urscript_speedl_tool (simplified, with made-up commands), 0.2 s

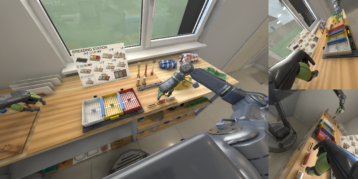R 200 492 367, -1 100 0, -94 -1 -35, 44, tips 15 7 124, 15 87 126, 6 43 74, -10 40 65, -21 39 60. L -475 393 236, 15 97 21, -55 26 -80, 9, tips 15 -30 125, 16 -64 125, 6 -43 74, -10 -40 66, -21 -39 60. Base. Camera 1372, 0 75 66, 100 0 0

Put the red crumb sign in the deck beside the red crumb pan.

right: speedl(in_tool([0.011, 0.001, 0.050, 0.00, 0.00, 0.00]), a=5)
right: rq_move(158)
right: set_thumb([0.005, 0.039, 0.000])
right: set_index([0.005, -0.030, 0.000])
right: set_middle([0.000, 0.000, -0.006])
right: set_ring([0.000, 0.000, 0.000])
right: set_little([-0.002, 0.001, -0.005])
left: speedl(in_tool([0.000, 0.000, 0.000, 0.00, 0.00, 0.00]), a=5)
left: rq_move(232)
left: set_thumb([0.000, 0.000, 0.000])
left: set_index([0.000, 0.000, 0.000])
left: set_middle([0.000, 0.000, 0.000])
left: set_ring([0.000, 0.000, 0.000])
left: set_little([0.000, 0.000, 0.000])
set_base([0.000, 0.000, 0.00])
